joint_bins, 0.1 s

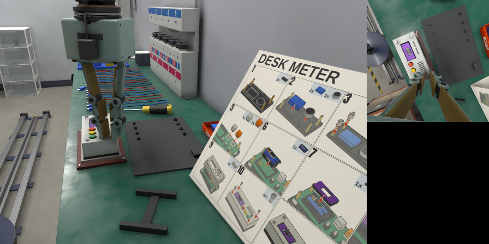R joints -17 42 103 0 35 -93, 771 224 79, 0 0 -100, 94 34 0, 18. Torso joints 146. Base. Camera 1214 -178 346, -48 79 -40, 85 52 1

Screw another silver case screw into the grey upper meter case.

128 128 128 128 128 128 13 128 128 128 128
